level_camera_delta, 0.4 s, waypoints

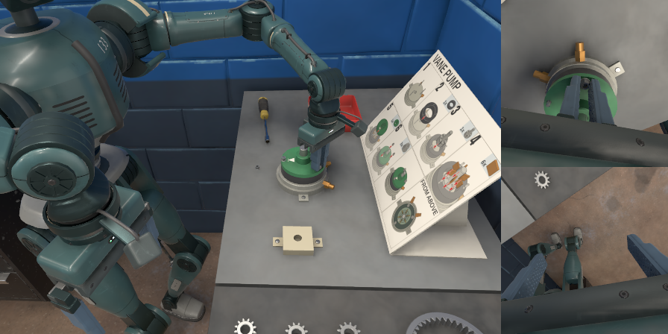R -180 391 235, 0 100 0, -37 0 -93, 110. L 135 559 644, -1 100 -1, -76 -1 -65, 13. Base. Camera 636, -4 66 75, 100 6 0

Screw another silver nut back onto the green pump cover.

R500500500 L502500499500500500515 B500500500
